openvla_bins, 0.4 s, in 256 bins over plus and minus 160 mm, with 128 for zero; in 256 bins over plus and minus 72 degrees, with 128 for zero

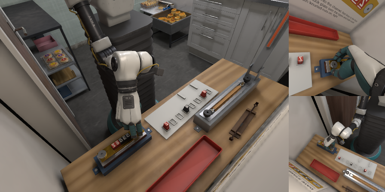R -25 108 548, 7 67 74, 5 73 -68, 32, tips 14 23 124, 24 70 126, 6 70 126, -10 41 61, -22 40 56. Base. Camera 551, -8 -68 -73

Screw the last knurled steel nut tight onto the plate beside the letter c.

128 129 127 122 74 70 84 128 128 128 127 128 128 128 128 128 128 128 129 129 128 129 128 128 128
